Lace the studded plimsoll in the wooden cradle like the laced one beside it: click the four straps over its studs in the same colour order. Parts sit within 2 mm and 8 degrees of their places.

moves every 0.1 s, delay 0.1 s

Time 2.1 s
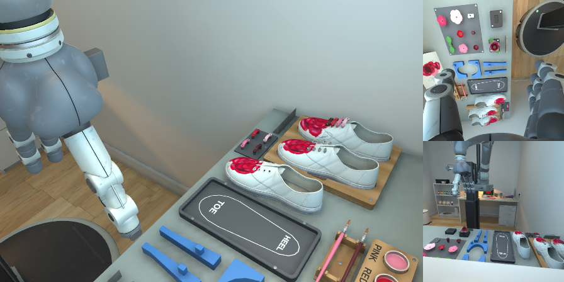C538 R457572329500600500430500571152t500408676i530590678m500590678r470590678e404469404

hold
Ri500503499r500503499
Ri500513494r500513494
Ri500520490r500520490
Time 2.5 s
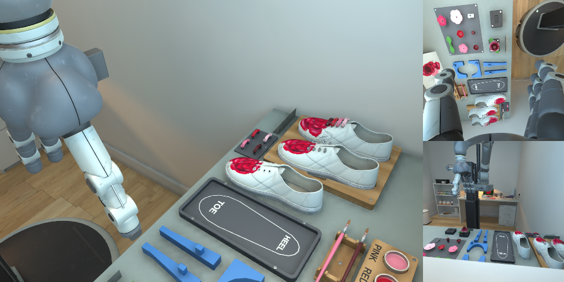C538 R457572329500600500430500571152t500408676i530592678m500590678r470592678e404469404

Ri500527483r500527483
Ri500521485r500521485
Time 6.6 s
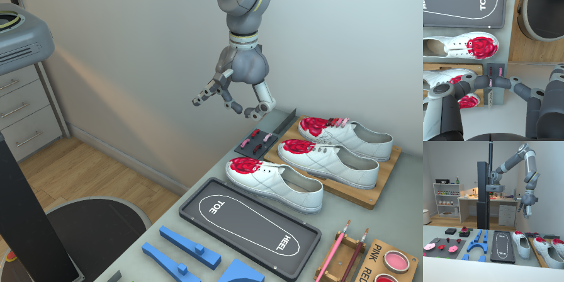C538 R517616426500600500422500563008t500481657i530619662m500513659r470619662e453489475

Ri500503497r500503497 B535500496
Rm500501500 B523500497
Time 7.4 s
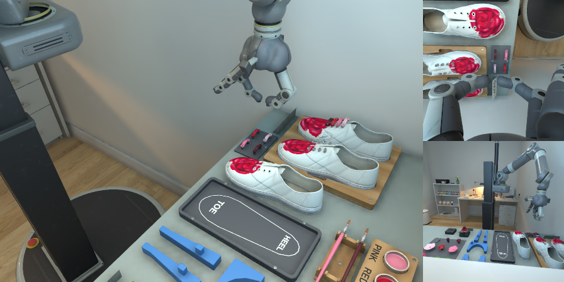C538 R528616436500600500423500564012t500481658i530622659m500516660r470622659e466489485

hold
R498507500
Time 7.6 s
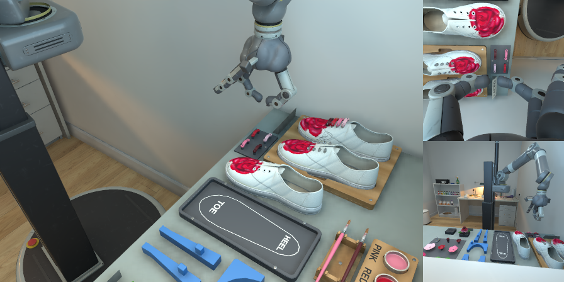C538 R529616436500600500423500564012t500481658i530622659m500516660r470622659e466489485

R497515499500499500500
R495526498
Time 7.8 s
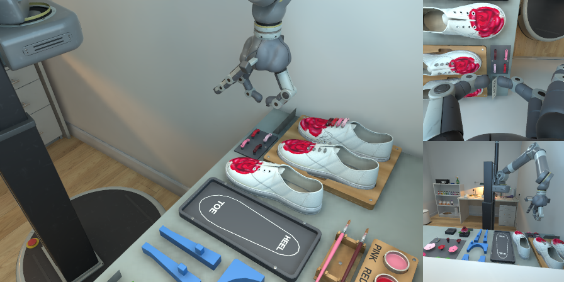C538 R528617436500600500423500564012t500481658i530622659m500516660r470622659e466490485

R494535499500499500500
R495544499
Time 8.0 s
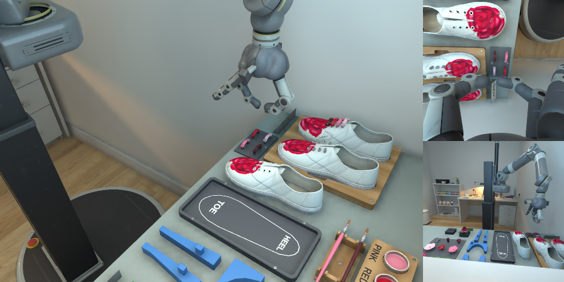C538 R527623435500600500422500563012t500481658i530622659m500516660r470622659e468492485

R496547499500498499500
R497546499
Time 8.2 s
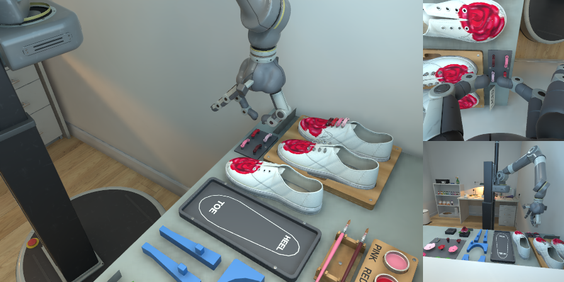C538 R526632435499600500422499563012t500481658i530622659m500516660r470622659e471498484

R499540500
R500529500
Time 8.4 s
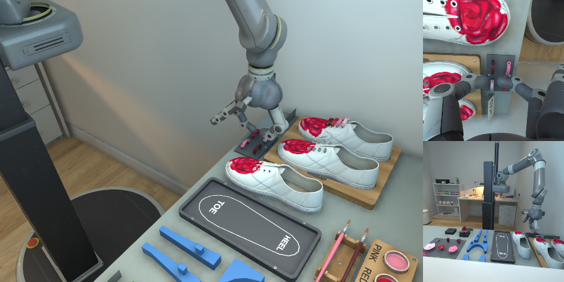C538 R525643435500600500421500561012t500481658i530622659m500516660r470622659e474504482

R500518501e504510494
R500508500
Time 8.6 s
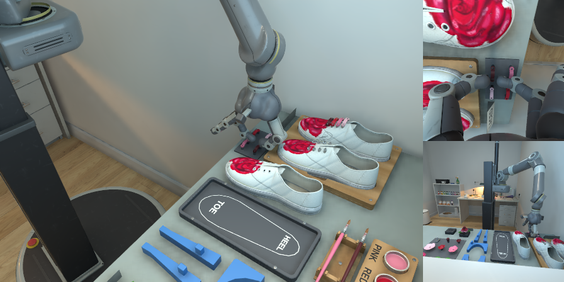C538 R525650435500600500421500561012t500481658i530622659m500516660r470622659e476509481

hold
R500500500500499500500
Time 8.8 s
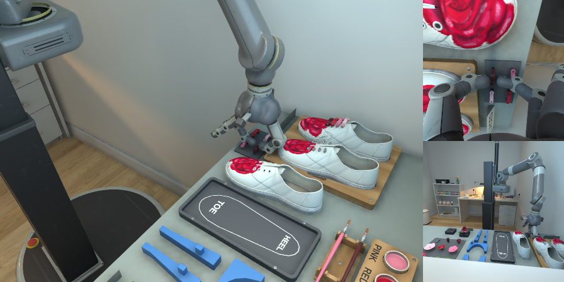C538 R525652435500600500421500562012t500481658i530622659m500516660r470622659e476510480

hold
Rt500505500i500503497m500496500r500503497
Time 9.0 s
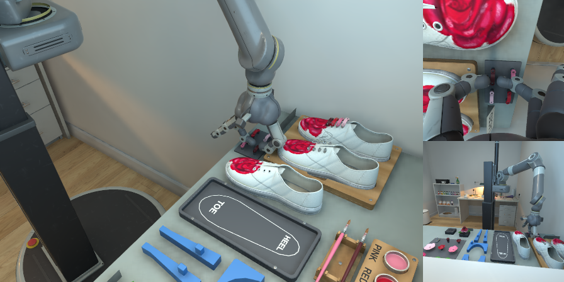C538 R525652435500600500421500561012t500481658i530622659m500516660r470622659e476510480

Rm500495500
Rt500505500m500495500
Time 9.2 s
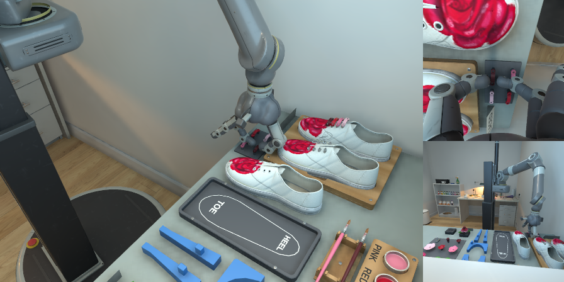C538 R525652435500600500421500561010t500482658i530622659m500516660r470622659e476510480

Rt500504500i500503497m500495500r500503497
Rt500504500m500495500
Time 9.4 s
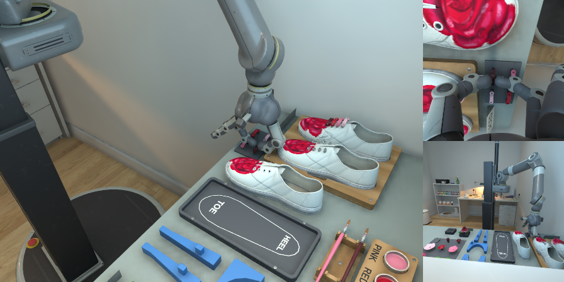C538 R525652435500600500421500561003t500485658i530622660m500512660r470622660e476510480

Rt500499500m500499500
Rt500501498i500502498m500496497r500502498
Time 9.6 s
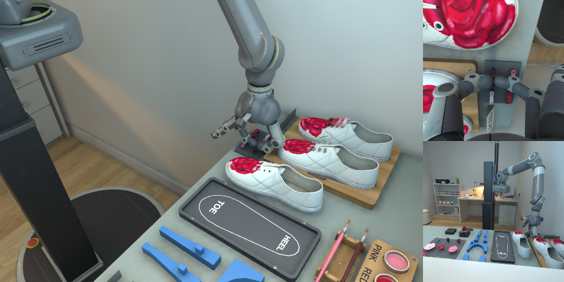C538 R525652435500600500421500561001t500487659i530621660m500511661r470621660e476510480

Rt500502497i500499500m500495496r500499501
R500499500i500497502r500497502
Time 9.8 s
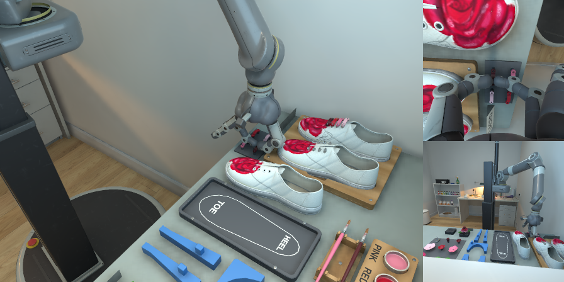C538 R525652435500600500421500561001t500486658i530621661m500510660r470621661e476510480

R500494500499500499500t500504497i500496503m500494497r500495504
R500487500t500505498i500496503m500493497r500494505
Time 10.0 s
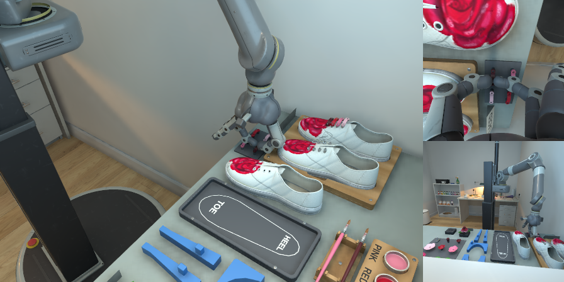C538 R525652435500600500421500561001t500486658i530616665m500510660r470619662e476510480

R502475500499500498500i500497502r500492506
R507465497498500498500
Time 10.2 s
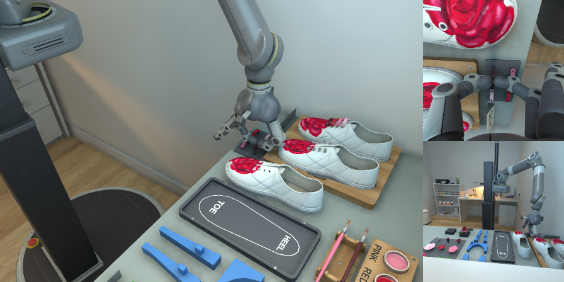C538 R525649435501600499421501561001t500486658i530611668m500510660r470616665e475508481

R519462492t500505497i500499500
R532466488499500499500
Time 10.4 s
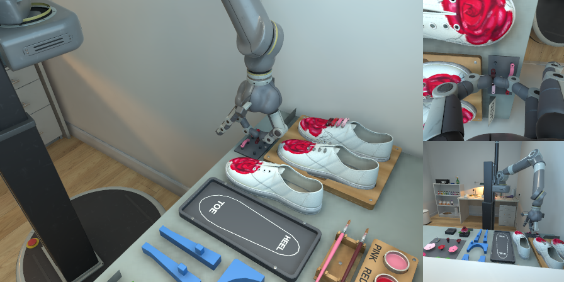C538 R527642434503600498421504561001t500486658i530607671m500510660r470609670e473503482

R542477482499500498500
R546489479498500498500r500501499
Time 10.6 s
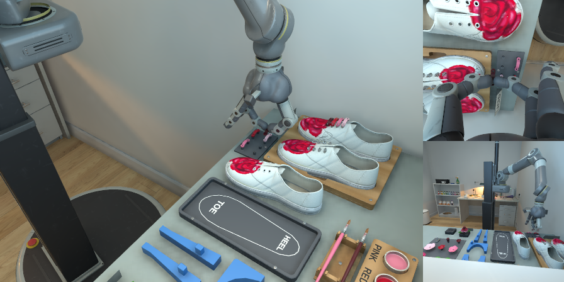C538 R534634432504600497421505561001t500486658i530604673m500510660r470607671e472502482

R544499480498500498500
R539506482499500498500
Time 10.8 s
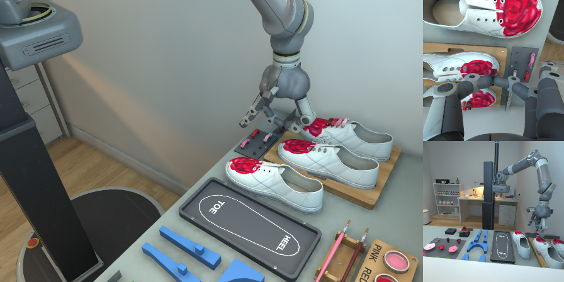C538 R544631427505600496421506561001t500486658i530602674m500510660r470606672e475507479

R528509486
R517509490
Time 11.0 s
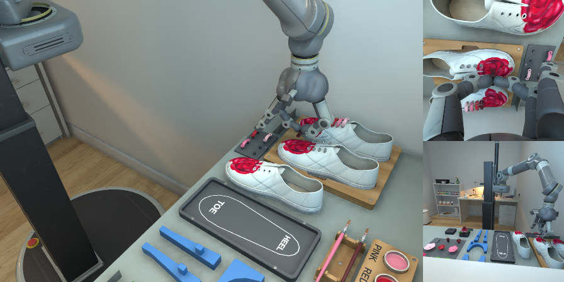C538 R553632423506600495421507560001t500486658i530602674m500510660r470603673e478514475

R507506495
hold
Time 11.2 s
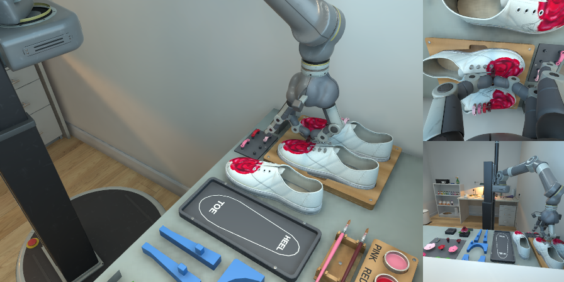C538 R557634421506600495421508560001t500486658i530602674m500510660r470603674e479519472

hold
hold
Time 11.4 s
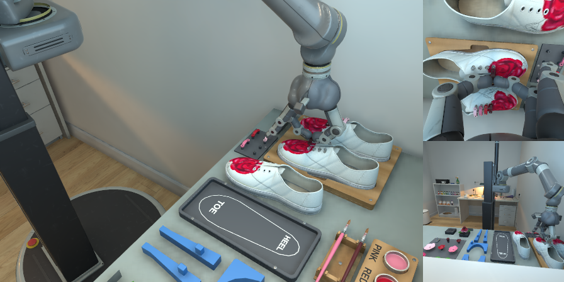C538 R557635421506600495421508560001t500486658i530602674m500510660r470603674e479520471

R501503500t500506496m500492495r500506496
R501505499t500509494i500508495m500486492r500507495
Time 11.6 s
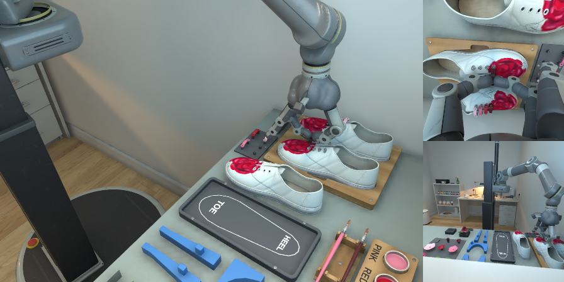C538 R557635421507600495421508560001t500486658i530602674m500510660r470603674e479519471

R501506499t500511493i500507496m500484490r500506496
R500506500m500483490
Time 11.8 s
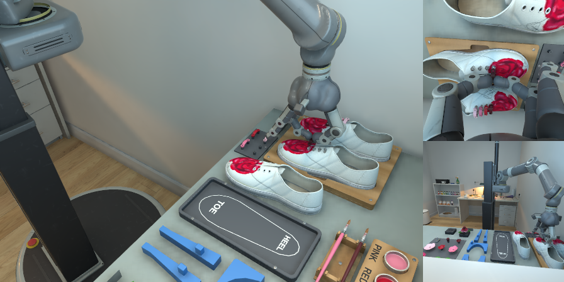C538 R557636420507600495421508560001t500486658i530603673m500510660r470603673e479520471

R499507500i500501499
R500507500r500504497
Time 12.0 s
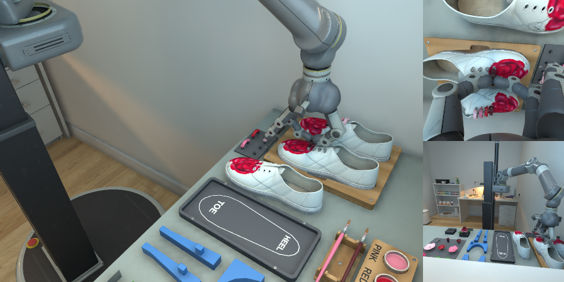C538 R557637420507600495421508560000t500486658i530608670m500510660r470604673e480521471

R500507500i500499501
R500508500t500512493i500497502
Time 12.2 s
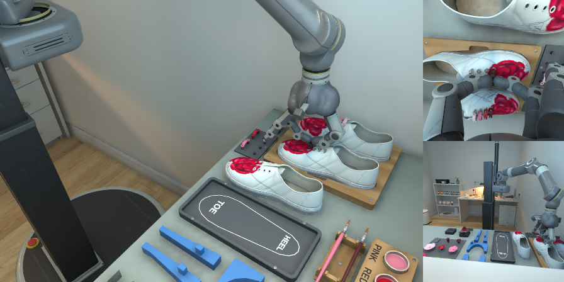C538 R557638420507600495421508560000t500486658i530607670m500510660r470604673e480522471

R500509500
R500510500i500499500
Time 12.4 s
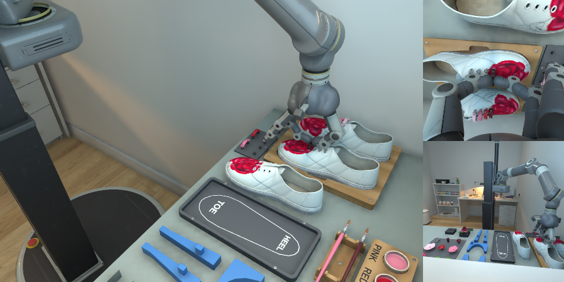C538 R557639420507600495421509560001t500486658i530607671m500510660r470602674e480522471

R500508501
R499504501t500511493i500499500m500482490
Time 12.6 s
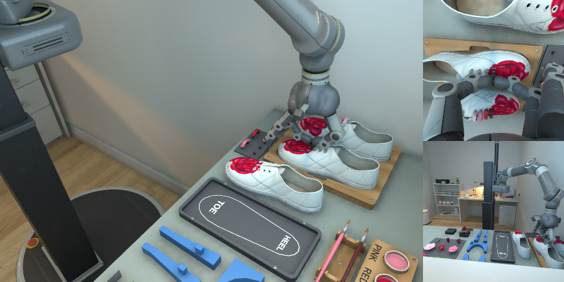C538 R558639420507600495421509560001t500486658i530605672m500510660r470602674e480523470

R499502501i500495502
R499500501500500500500
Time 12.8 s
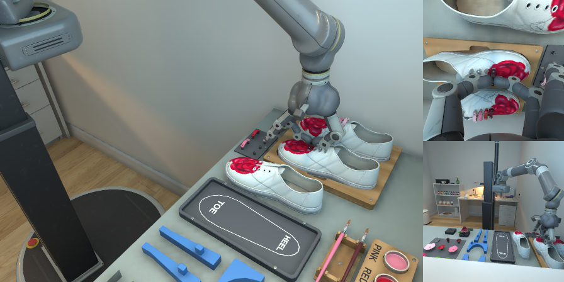C538 R558639420507600495421509560001t500486658i530605672m500510660r470602674e480522471

R499499501i500494503
Ri500494503
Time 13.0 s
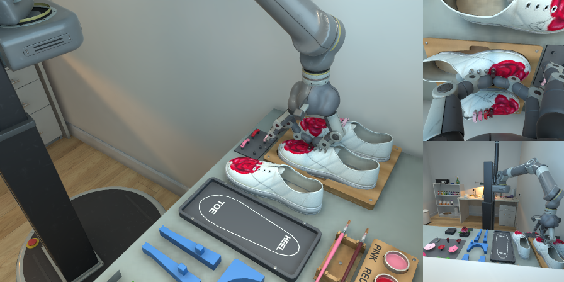C538 R558638420507600495421509560000t500486658i530601673m500510660r470602674e480522471

R500500500
hold
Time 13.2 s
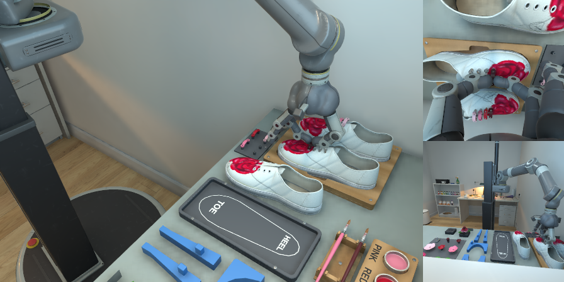C538 R557638420507600495421509560000t500486659i530598675m500510660r470602674e480522471

Rt500509494m500487492r500505497
R500499500t500503498i500501500m500495497r500502499
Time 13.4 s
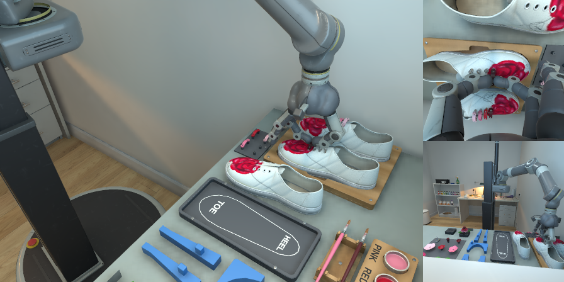C538 R557638420507600495421509560000t500486659i530595676m500510660r470602674e480522471

Rt500499500i500501499m500501500r500500501
R500498500t500498500m500502500
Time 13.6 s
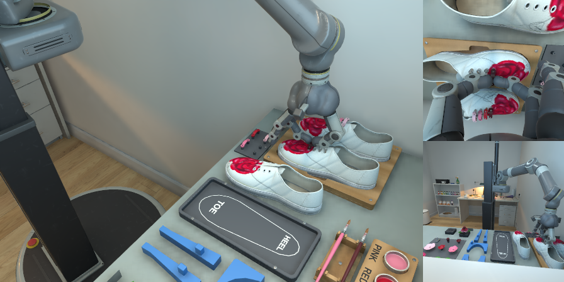C538 R557638420507600495421509560000t500486659i530595676m500510660r470604673e480522471

R500497500t500496500m500504500
R499493501500500501500t500495500i500510495m500506500r500508495
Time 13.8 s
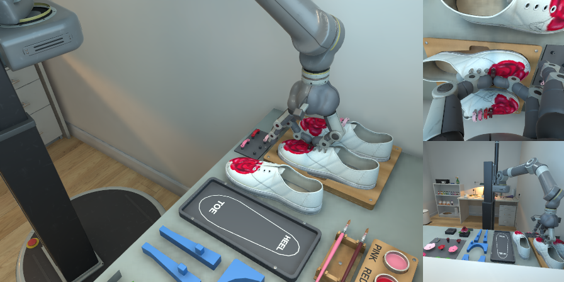C538 R557638420507600495421509560001t500486658i530596676m500510660r470602674e480522471

R495489504501500502500i500519489m500505500r500511493
R487486513i500520488r500515489e495478509
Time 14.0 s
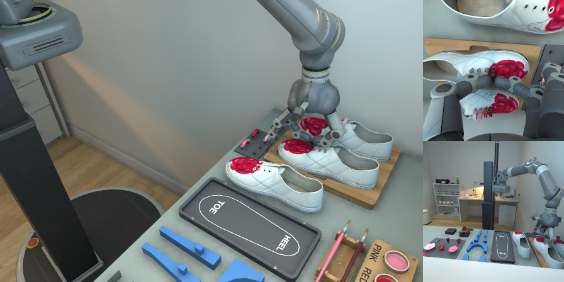C538 R557637420507600495421508560007t500483659i530598674m500513660r470604673e480521471

R477486522501500501500i500517488r500509493
R469490531501500502500i500511492
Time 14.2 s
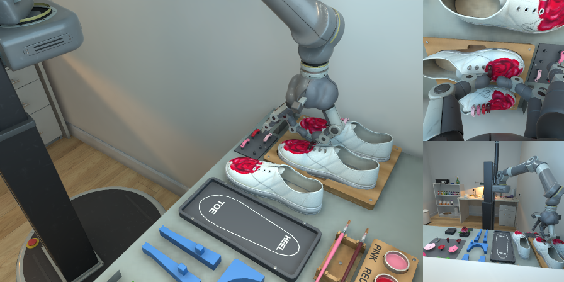C538 R555634423506600496421507561011t500481658i530612666m500516660r470611668e479516473

R464496535501500502500i500507494r500512490
R463503537501500502500
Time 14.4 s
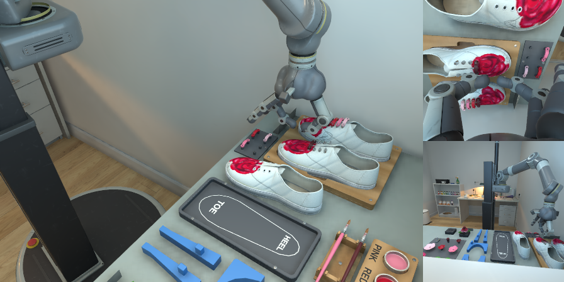C538 R548631429505600497421506561012t500481658i530621660m500516660r470613667e476509479

R463508537501500503500e488489534
R467517535501500503500t500501500i500501499r500504496e491499532
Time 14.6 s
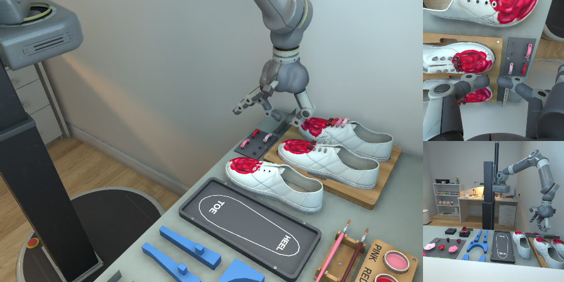C538 R540632437504600497421505561012t500481658i530623658m500516660r470621661e473503485

R472526532502500502500e495504522
R480533522502500502500r500502498e502512510
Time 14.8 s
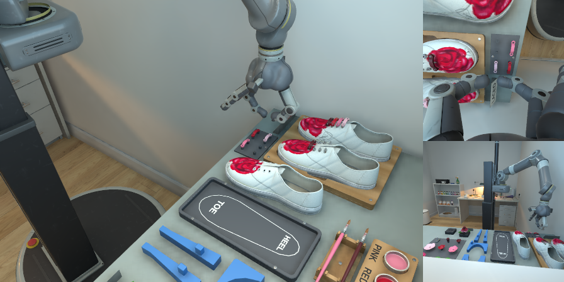C538 R532635445502600498420503561012t500481658i530624657m500516660r470624658e470502493

R488536512501500502500r500504496e507519502
R495531506
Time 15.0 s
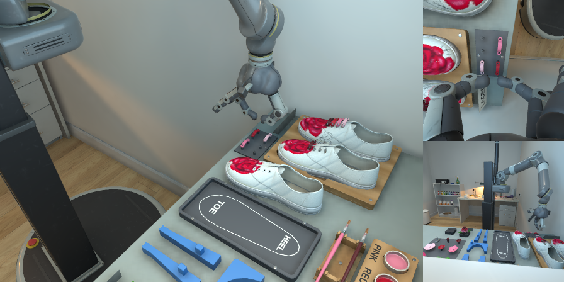C538 R527642451501600499421501561012t500481658i530624657m500516660r470621660e470505495

R498521502
R499509500
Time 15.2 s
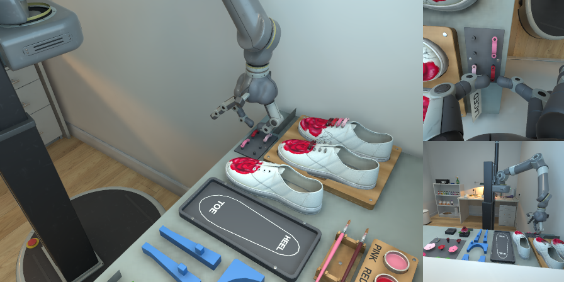C538 R526650452500600500421500561011t500482658i530624657m500516660r470622659e472509495

R500502499
hold
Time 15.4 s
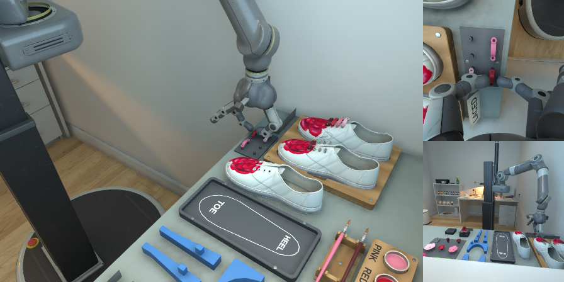C538 R526652452500600500420500561011t500482658i530624657m500516660r470622659e473511495

hold
Rt500504500m500496500r500503497
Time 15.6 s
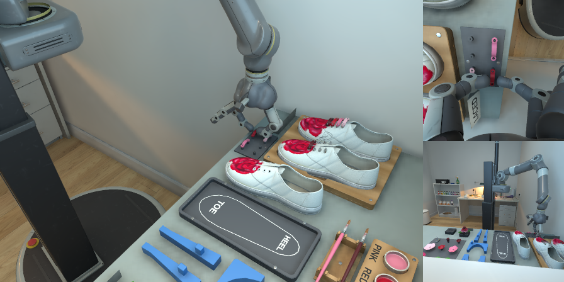C538 R526652452500600500420500561011t500482658i530624657m500516660r470622659e473511495

R500500500t500505500m500495500
Rt500505500m500495500r500503497
Rt500504500m500495500
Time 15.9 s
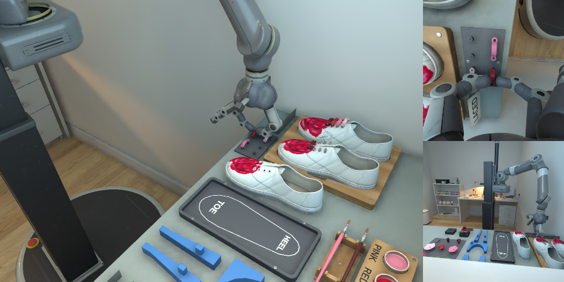C538 R526652452500600500420500561006t500484658i530624657m500514660r470621660e473511495

Rt500501500m500495500
Rt500500499m500498499r500503497
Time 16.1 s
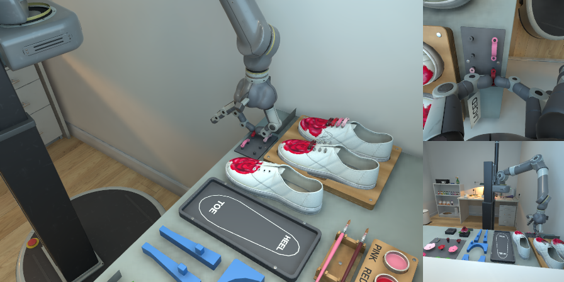C538 R526652452500600500420500561002t500486658i530624657m500511660r470621660e473511495

Rt500502498i500496504m500496497r500501499
Ri500493506r500498501
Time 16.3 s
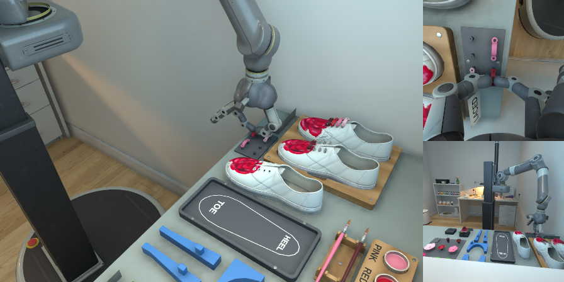C538 R526652452500600500420500561001t500486659i530624657m500510661r470621661e473511495

R500500500t500504498i500493506m500495497r500496503
R500496500i500492506m500494497r500496503
